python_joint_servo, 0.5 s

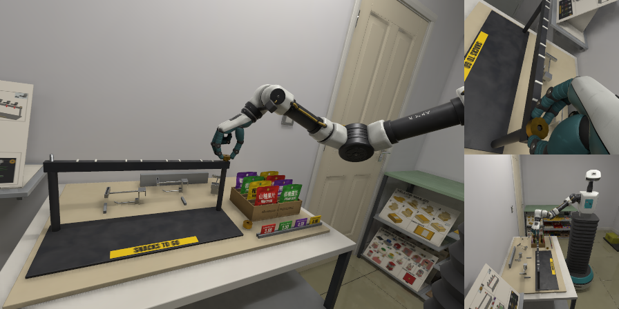R joints 28 48 84 47 -77 -2, 521 -532 1065, -1 0 -100, 100 -5 -1, 20, tips 15 30 123, 24 65 125, 6 66 125, -10 40 63, -21 39 57. Torso joints 454. Base. Camera 696 104 1230, -28 -93 -24, -96 25 14
arm.servo_j([0.481, 0.841, 1.459, 0.825, -1.338, -0.042])
arm.gripper.move(0.020)
arm.move_thumb(0.015, 0.030, 0.123)
arm.move_index(0.024, 0.065, 0.125)
arm.move_middle(0.006, 0.066, 0.125)
arm.move_ring(-0.010, 0.040, 0.063)
arm.move_little(-0.021, 0.039, 0.057)
torso.move(0.454)
base.move(0.000, 0.000, 0.000)

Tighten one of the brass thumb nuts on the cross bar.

arm.servo_j([0.615, 0.521, 1.373, -0.073, -1.630, 0.882])
arm.gripper.move(0.005)
arm.move_thumb(0.017, 0.054, 0.115)
arm.move_index(0.022, 0.052, 0.121)
arm.move_middle(0.006, 0.050, 0.119)
arm.move_ring(-0.010, 0.041, 0.058)
arm.move_little(-0.021, 0.040, 0.054)
